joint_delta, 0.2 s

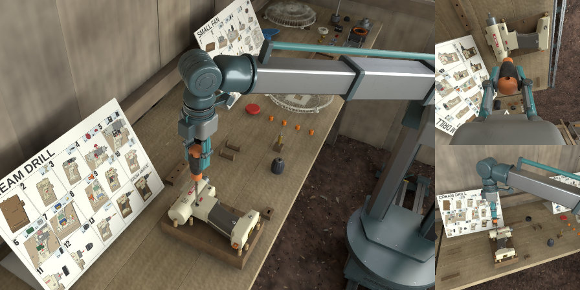R joints 41 103 243 243 0 -103 152, 749 -601 260, 0 0 -100, 21 98 0, 31. Torso joints 607. Base. Camera 1345 -275 920, -67 -31 -67, -46 89 5

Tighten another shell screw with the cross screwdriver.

R500500500500501500131491 B500500500
